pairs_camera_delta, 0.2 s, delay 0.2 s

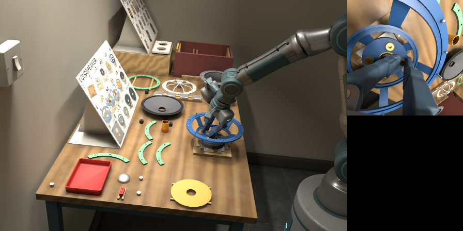R 125 56 1379, -28 66 69, -55 -71 45, 13. Base. Camera 762, 8 -87 -49

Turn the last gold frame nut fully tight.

position x=+3 y=+6 z=+3 rotation rx=-1.5 ry=+15.5 rz=+8.5 grip=-13 | base forward=+0 left=+0 turn_left=+0.0
